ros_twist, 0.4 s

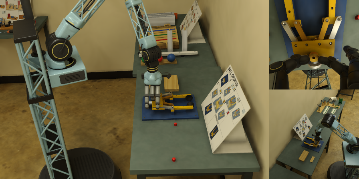R 523 -237 85, 1 0 -100, -47 -88 -1, 21, tips 0 -24 159, 30 95 176, 0 20 161, -30 95 176. Camera -23 -1739 1113, 24 82 -52, 95 -32 -7

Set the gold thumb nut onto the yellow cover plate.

twist: {linear: {x: -0.001, y: 0.003, z: 0.000}, angular: {x: 0.01, y: 0.00, z: -1.81}}
gripper: {position: 0.006}
thumb: {thumb_x: 0.000, thumb_y: 0.000, thumb_z: 0.000}
index: {index_x: 0.000, index_y: 0.000, index_z: 0.000}
middle: {middle_x: 0.000, middle_y: 0.000, middle_z: 0.000}
ring: {ring_x: 0.000, ring_y: 0.000, ring_z: 0.000}
